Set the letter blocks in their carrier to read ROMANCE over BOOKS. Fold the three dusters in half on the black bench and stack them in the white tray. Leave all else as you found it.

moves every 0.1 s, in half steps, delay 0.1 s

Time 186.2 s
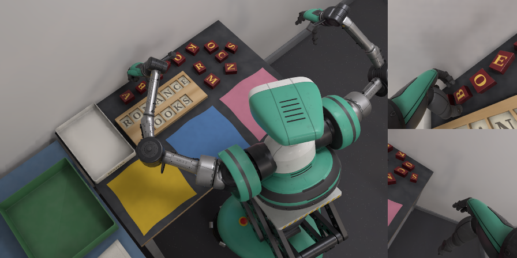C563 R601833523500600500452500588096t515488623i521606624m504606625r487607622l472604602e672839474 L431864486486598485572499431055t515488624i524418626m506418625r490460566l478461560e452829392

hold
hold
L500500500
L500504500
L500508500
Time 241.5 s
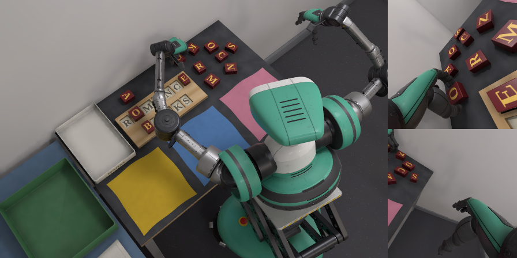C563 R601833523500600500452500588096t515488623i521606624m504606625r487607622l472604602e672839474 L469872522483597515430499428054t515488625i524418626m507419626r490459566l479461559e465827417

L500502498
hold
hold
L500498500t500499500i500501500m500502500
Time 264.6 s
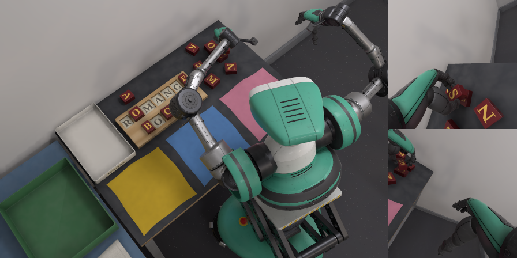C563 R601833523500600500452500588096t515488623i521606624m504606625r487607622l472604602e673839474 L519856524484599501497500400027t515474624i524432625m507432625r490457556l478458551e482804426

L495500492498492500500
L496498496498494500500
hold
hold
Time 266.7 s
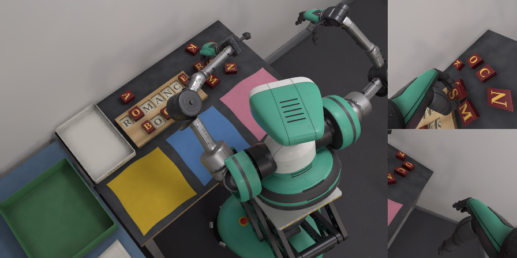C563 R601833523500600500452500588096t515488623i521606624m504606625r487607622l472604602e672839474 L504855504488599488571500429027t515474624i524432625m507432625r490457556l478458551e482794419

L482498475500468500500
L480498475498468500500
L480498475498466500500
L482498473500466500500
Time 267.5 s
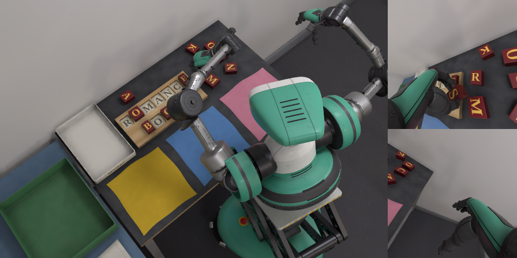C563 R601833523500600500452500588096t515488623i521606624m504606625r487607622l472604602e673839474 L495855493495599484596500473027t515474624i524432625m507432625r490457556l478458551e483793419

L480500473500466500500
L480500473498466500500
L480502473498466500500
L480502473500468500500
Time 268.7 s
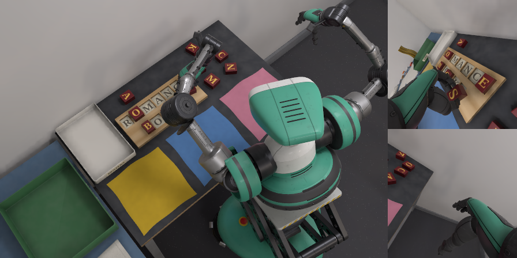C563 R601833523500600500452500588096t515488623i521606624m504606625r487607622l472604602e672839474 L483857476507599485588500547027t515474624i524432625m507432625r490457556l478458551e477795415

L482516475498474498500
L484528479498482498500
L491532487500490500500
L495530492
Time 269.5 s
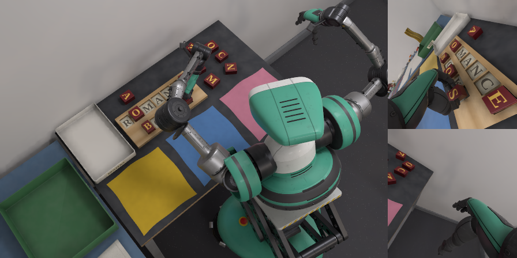C563 R601833523500600500452500588096t515488623i521606624m504606625r487607622l472604602e672839474 L478865470511599487577500564027t515474624i524432625m507432625r490457556l478458551e472799413

hold
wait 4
L502498500
L502498502t500484495
L502500502
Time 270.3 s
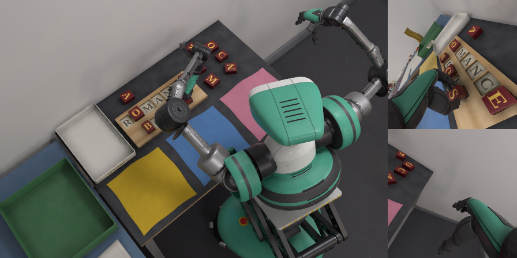C563 R601833523500600500452500588096t515488623i521606624m504606625r487607622l472604602e672839474 L478866470511599487577500564027t515474624i524432625m507432625r490457556l478458551e472799413

L500502500
L500504500
L500504500
L500506500
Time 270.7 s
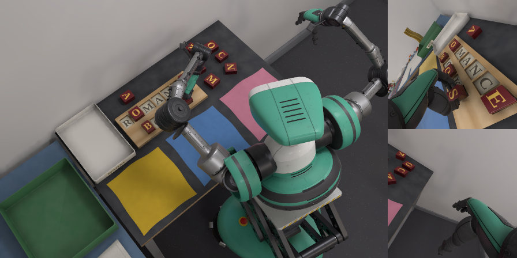C563 R601833523500600500452500588096t515488623i521606624m504606625r487607622l472604602e672839474 L478866470511599487577500564027t514474624i524432625m507432625r490457556l478458551e472799413

L500506498
L500506498
L500504500e504496502
L500504500
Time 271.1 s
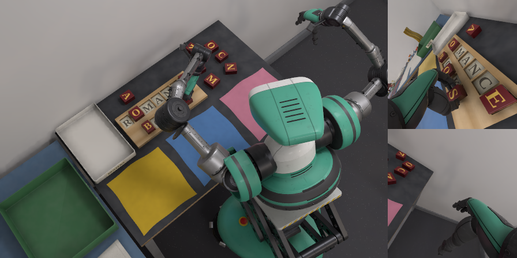C563 R601833523500600500452500588096t515488623i521606624m504606625r487607622l472604602e672839474 L478868470511599487577500564027t514474624i524432625m507432625r490457556l478458551e472800414

L502502500
L502504500
L500502500
hold
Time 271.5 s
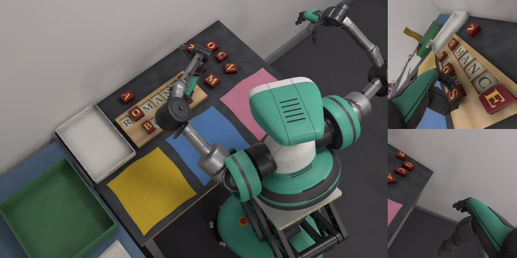C563 R601833523500600500452500588096t515488623i521606624m504606625r487607622l472604602e672839474 L478869470511599487577500564027t514474624i524432625m507432625r490457556l478458551e472799414

hold
Lt501488497i499506498m499506498
Lt500496499i500502499m500502499
Lt500501500i500499500m500499500
Lt500501500i500499500
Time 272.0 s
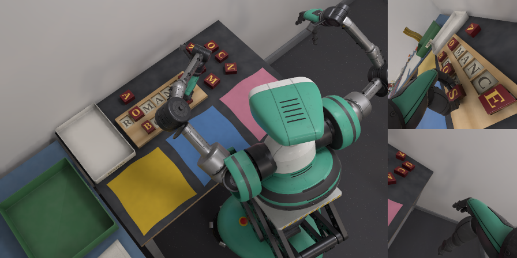C563 R601833523500600500452500588096t515488623i521606624m504606625r487607622l472604602e672839474 L478869470511599487577500564028t514474624i524432625m506431625r490457556l478458551e472800414

Lt500502500i500498500m500498500
Lt500502500i500497500m500498500
Lt500506500i500494500m500494500r500501501l500501501
Lt500506500i500494500m500494500r500503503
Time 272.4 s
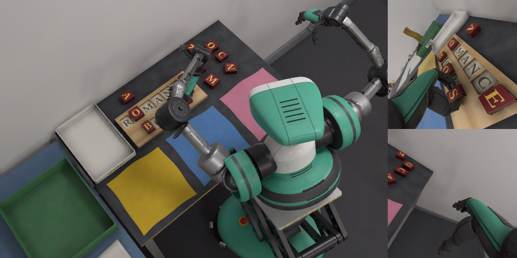C563 R601833523500600500452500588096t515488623i521606624m504606625r487607622l472604602e672839474 L478869470511599487577500564033t514477624i524429625m506429625r490457556l478458551e472799414

Lt501505500r500502506l501502505
Ll501501504
Ll501501506
Lr500500502
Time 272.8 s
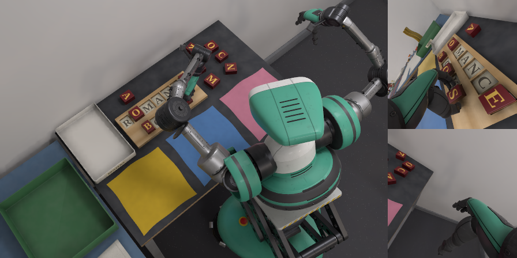C563 R601833523500600500452500588096t515488623i521606624m504606625r487607622l472604602e672839474 L478869470511599487577500564044t515483624i524423625m507423625r490460561l479460555e472799414

Lr500500502l500501504
Lr500500502l500500502
Lr500500502l500500501
L500494500r500500502
L500484498r500500502
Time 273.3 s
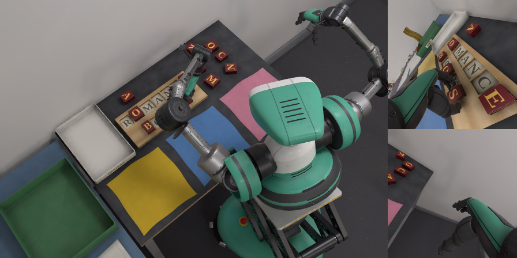C563 R601833523500600500452500588096t515488623i521606624m504606625r487607622l472604602e672839474 L478869470511599487577500564044t515483624i524423625m507423625r490460565l478461559e472799414

L502472498
L502468500
L500478500
hold
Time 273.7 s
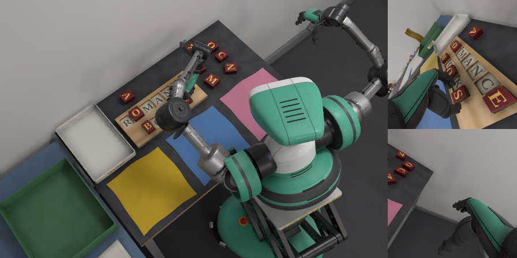C563 R601833523500600500452500588096t515488623i521606624m504606625r487607622l472604602e672839474 L479863470511599487577500564045t515483624i524423625m507423625r490460566l478461559e473798413

hold
hold
L502482506500504500500t500506500i500494500m500494500
L505468516500508500500t500508500i500492500m500492500
L508472522500516500500
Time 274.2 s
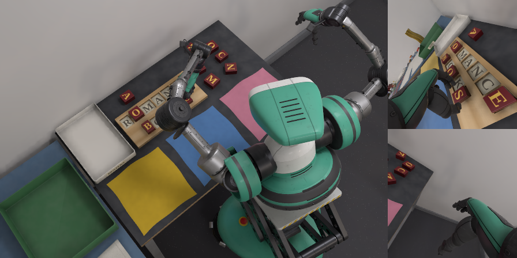C563 R601833523500600500452500588096t515488623i521606624m504606625r487607622l472604602e672839474 L479862470511599487577500563047t515484624i524422625m507422625r490460566l478461559e473797413

L510486523500526500500m500497500
L510492525500532500500
L510494527500534500500e517490509
L510494527500536500500
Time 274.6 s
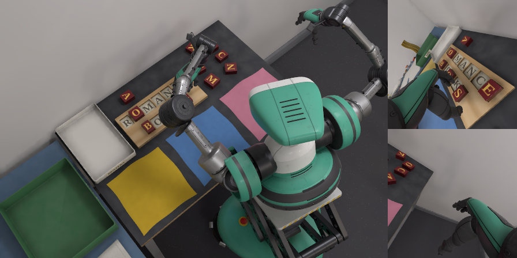C563 R601833523500600500452500588096t515488623i521606624m504606625r487607622l472604602e672839474 L480857476508599485587500549060t515490624i524416625m507416625r490460566l478461559e476796415

L510492527500536500500
L510494525500534500500
L510496525500534500500
L510496527500534500500
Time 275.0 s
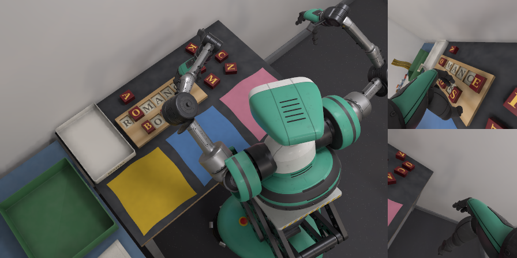C563 R601833523500600500452500588096t515488623i521606624m504606625r487607622l472604602e672839474 L482856481504598483597500524060t515491624i524416625m507416625r490460566l478461559e479795416

L510496527500534500500
L512498527500536500500
L512498525500536500500e506492500
L510498525500534500500
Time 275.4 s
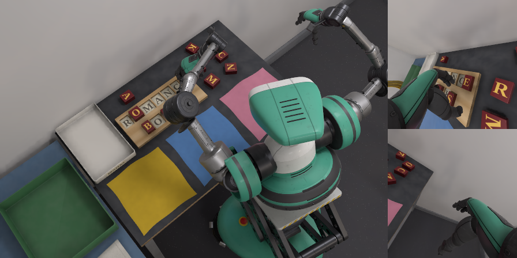C563 R601833523500600500452500588096t515488623i521606624m504606625r487607622l472604602e672839474 L484856488500598481600500498060t515491624i524415625m507416625r490460566l478461559e479795417

L510498525500534502500
L510502525500534502500
L510502525500534500500
L510502525500534500500
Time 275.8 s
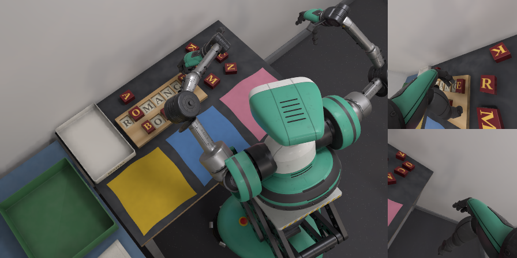C563 R601833523500600500452500588096t515488623i521606624m504606625r487607622l472604602e672839474 L487856493494598481596501472060t515491624i524415625m507416625r490460566l478461559e480794418

L510502525500536500500
L510502525500536500500
L510504525500534500500e498500498
L510504527500534500500
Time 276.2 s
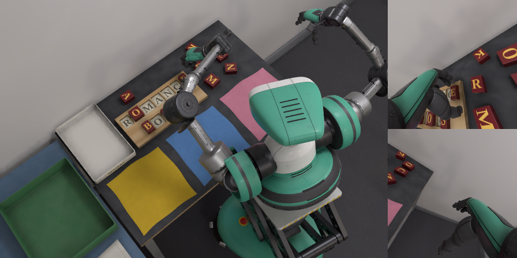C563 R601833523500600500452500588096t515488623i521606624m504606625r487607622l472604602e672839474 L488856499489598483585500448060t515491624i524415625m507416625r490460566l478461559e479795418

L510504525500534500500
L508506526502534500500
L508506526502534500500
L510512523500530500500
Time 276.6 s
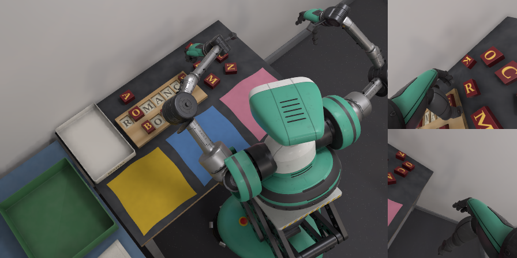C563 R601833523500600500452500588096t515488623i521606624m504606625r487607622l472604602e672839474 L490858505485598486569500428060t515491624i524415625m507416625r490460566l478461559e478797417

L509520519500524500500
L505528514500514500500e498510506
L503532508e501510508
L502524504e500508506
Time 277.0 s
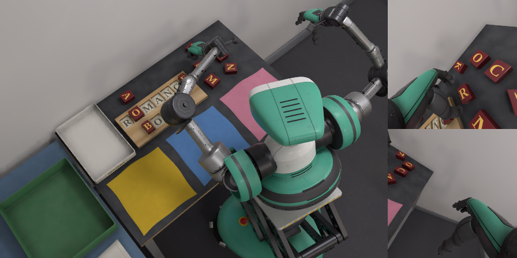C563 R601833523500600500452500588096t515488623i521606624m504606625r487607622l472604602e672839474 L492862509482598488555500416060t515491624i524415625m507416625r490460566l478461559e477799419

L500514502e500504502
L500506500
hold
hold
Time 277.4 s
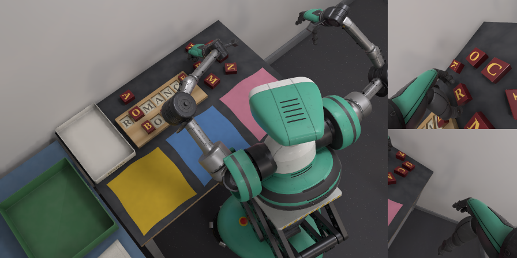C563 R601833523500600500452500588096t515488623i521606624m504606625r487607622l472604602e672839474 L492866510482598488555500416060t515491624i524415625m507416625r490460566l478461559e477801420

hold
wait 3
L500502500
L502504502502500498500
L502508504
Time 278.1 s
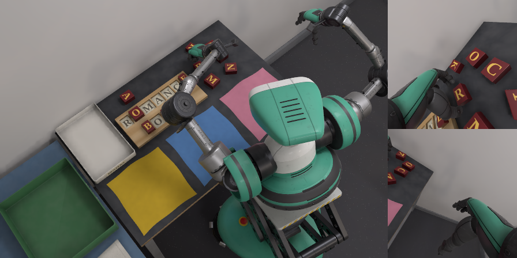C563 R601833523500600500452500588096t515488623i521606624m504606625r487607622l472604602e672839474 L492866510483598488555500416060t515491624i524415625m507416625r490460566l478461559e477801420

L502510504
L502510502
L502510500
L500510498
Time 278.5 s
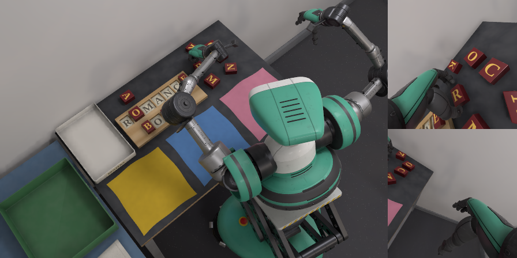C563 R601833523500600500452500588096t515488623i521606624m504606625r487607622l472604602e672839474 L493868511483598489555500417060t515491624i524415625m507416625r490460566l478461559e477802420

L500510498
L500508500
L500506500
L500506500
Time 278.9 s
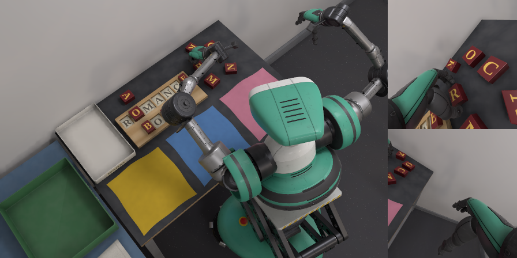C563 R601833523500600500452500588096t515488623i521606624m504606625r487607622l472604602e672839474 L493870511483598489555500416060t515491624i524415625m507416625r490460566l478461559e477803421

hold
L500502500
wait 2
L500500498
hold
Lt500493500i500506500m500505500
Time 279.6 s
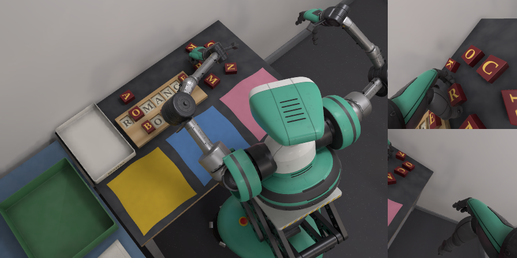C563 R601833523500600500452500588096t515488623i521606624m504606625r487607622l472604602e672839474 L493871511483598489555500416060t515491624i524415625m507416625r490460566l478461559e477803421

Lt500488500i500512500m500511500
Lt500493500i500508500m500508500
Lt500495500i500501500m500501500r500500499
Lt501489499i499502500m500501499r500500497l501500498
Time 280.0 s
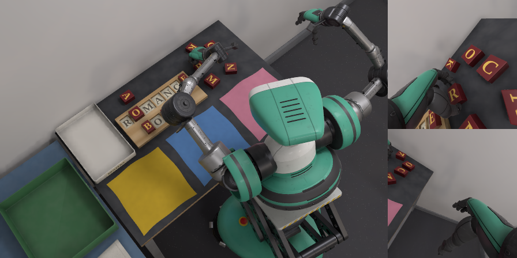C563 R601833523500600500452500588096t515488623i521606624m504606625r487607622l472604602e672839474 L493871511483598489555500416047t515485624i524423625m507423625r490460566l478461559e477803421

Lt501482497i499506499m499505498
Lt501484497r500500497l501500497
Lt501484497i499511499m500510498r500500497
Ll501500498
Lr500500497l500500498
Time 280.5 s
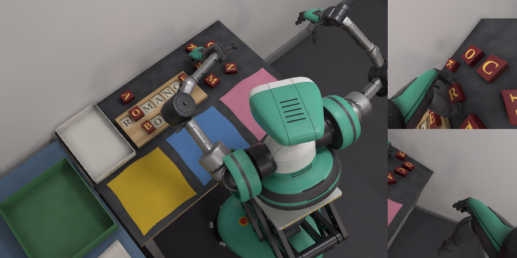C563 R601833523500600500452500588096t515488623i521606624m504606625r487607622l472604602e672839474 L493871511483598489555500416045t515482624i524422625m506422625r490460562l479461556e477803421

Ll500500498
hold
Lt501483497m499508498r500499497l500499498
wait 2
L498482496r500499499l500499498
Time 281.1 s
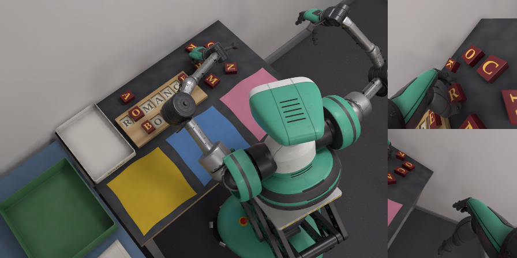C563 R601833523500600500452500588096t515488623i521606624m504606625r487607622l472604602e672839474 L493871511483598489555500416045t515482624i523422626m506422625r490459558l479460553e477803421

L493464492
L485444485e492474474
L474434478r499499499e487470465
L459446463e475476452
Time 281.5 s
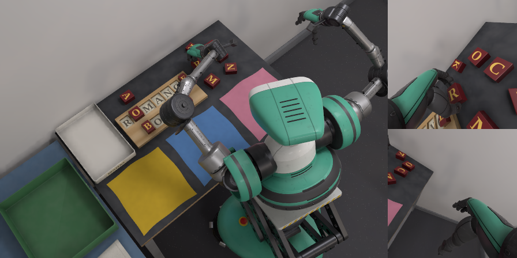C563 R601833523500600500452500588096t515488623i521606624m504606625r487607622l472604602e672839474 L490863509483598489555500416045t515482624i523422626m506422625r490459557l478459551e476800418

L442468448500498500500
L434482441500496500500
L432488441498496500500
L434492441498496500500
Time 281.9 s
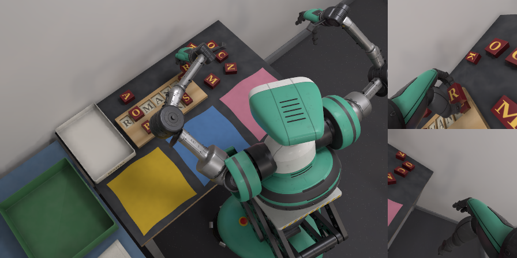C563 R601833523500600500452500588096t515488623i521606624m504606625r487607622l472604602e672839474 L478856498484598489556500417045t515482624i523422626m506422625r490458556l478459551e468797406

L436492440
L434494439500496500500e459530431
L432494439e467526432
L432498441498496500500e469534434
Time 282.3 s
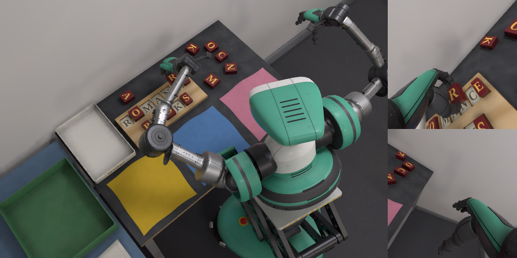C563 R601833523500600500452500588096t515488623i521606624m504606625r487607622l472604602e672839474 L463855485484598489559500419045t515482624i523422626m506422625r490458556l478459551e459801391

L434496441e471544436
L434502439498496500500e479536433
L434502439500496500500
L434500441500496502500
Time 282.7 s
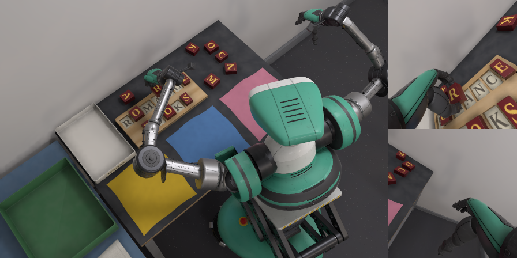C563 R601833523500600500452500588096t515488623i521606624m504606625r487607622l472604602e672839474 L448855472484598488560500420045t515482624i523422626m506422625r490458556l478459551e453809376

L434502441500496500500e490546443
L434504441500496500500
L432508439
L434508441498496502500
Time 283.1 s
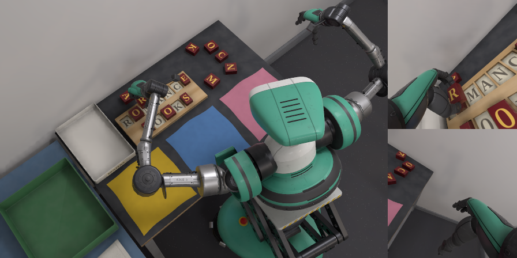C563 R601833523500600500452500588096t515488623i521606624m504606625r487607622l472604602e673838474 L434856459484598488563500422045t515482624i523422626m506422625r490458556l478459551e451818362

L436510442498496500500
L446520450
L457530461500498500500
L472532476
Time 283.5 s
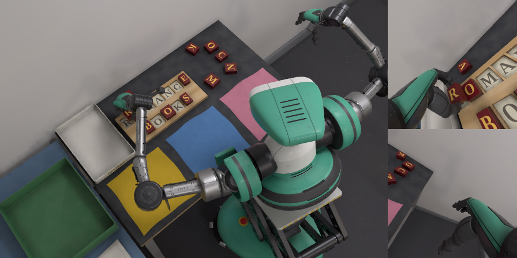C563 R601833523500600500452500588096t515488623i521606624m504606625r487607622l472604602e673838474 L421860447485598487564500423045t515482624i523422626m506422625r490458556l478459551e452825352

L485530487t500483497m500508499r500499499l500499500
L494520494
L498512496
hold
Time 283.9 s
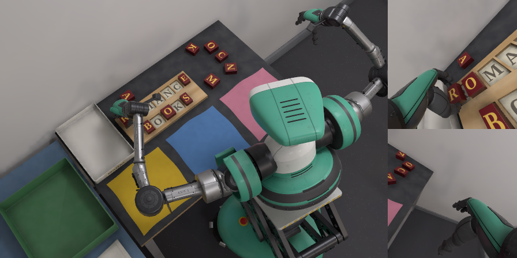C563 R601833523500600500452500588096t515488623i521606624m504606625r487607622l472604602e673838474 L418865444485598487565500424045t514482624i523423626m506422625r490457556l478458551e452828349

hold
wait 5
L500500502
L504502504502498502500
L504504502502496502500
